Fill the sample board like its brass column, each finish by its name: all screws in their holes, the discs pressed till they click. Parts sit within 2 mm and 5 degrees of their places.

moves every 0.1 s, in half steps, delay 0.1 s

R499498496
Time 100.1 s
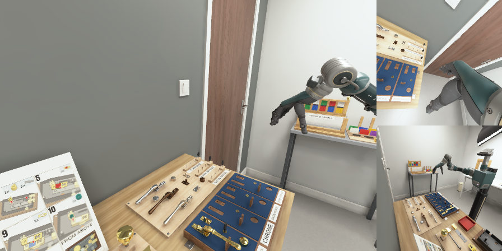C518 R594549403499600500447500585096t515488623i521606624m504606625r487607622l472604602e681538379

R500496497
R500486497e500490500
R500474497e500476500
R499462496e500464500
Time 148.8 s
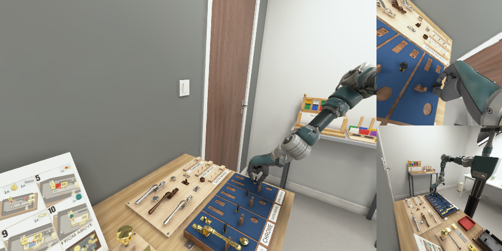C518 R574612410497600508426493567005t515532624i516562625m506543572r490540566l478539560e651507401

R499468498t500499500i500501500
R487456497m500501502
R472454494
R444468492499500498500
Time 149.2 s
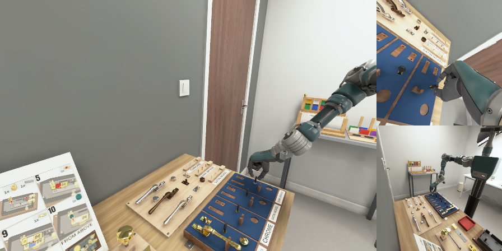C518 R572605410497600508426493567006t515532624i516562625m506543574r490540566l478539560e653504399

R418486492497500500500
R401498490497500500500
R399500490496500498500
R397498488496498498500
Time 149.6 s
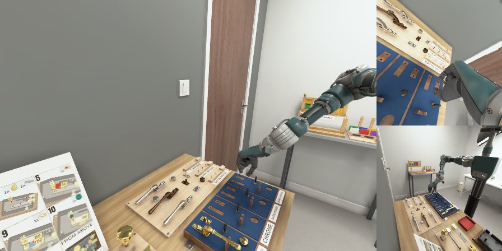C518 R555603409498600506426495567007t515531624i516563625m506544575r490540566l478539560e641513405

R400498489497498500500
R400498489497500500500
R400498489497500500500
R400498489497498500500e412524510
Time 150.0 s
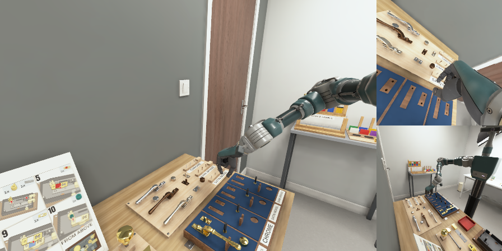C518 R534602407499600502426498567007t515531624i516563625m506544575r490540566l478539560e624521409

R407502488
R420512491499500498500
R438526491497500500500
R462532495
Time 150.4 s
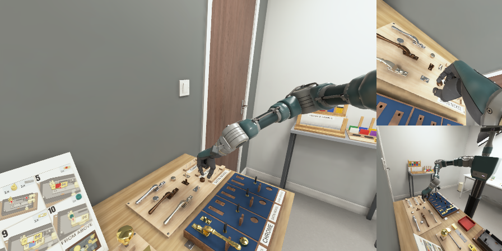C518 R515604405500600500425500566007t515531624i516563625m506544575r490540566l478539560e607526409

R483534495
R496522495
hold
hold
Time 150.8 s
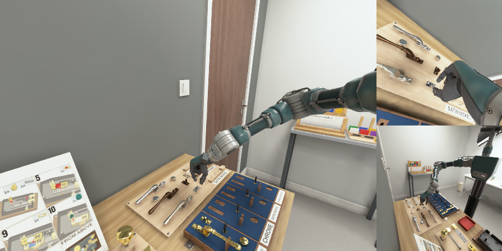C518 R511610405500600500425500566007t515531624i516563625m506544575r490540566l478539560e604529408

hold
hold
R500514497
R500530497
R500534497
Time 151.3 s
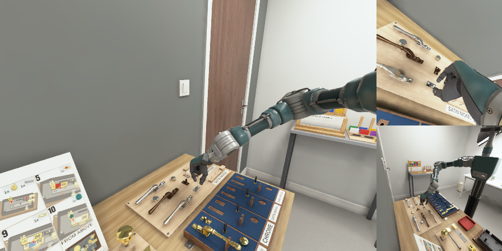C518 R511612405499600500425500566007t515531624i516563625m506544575r490540566l478539560e604531407

R500526497
R502514499
hold
R500498497
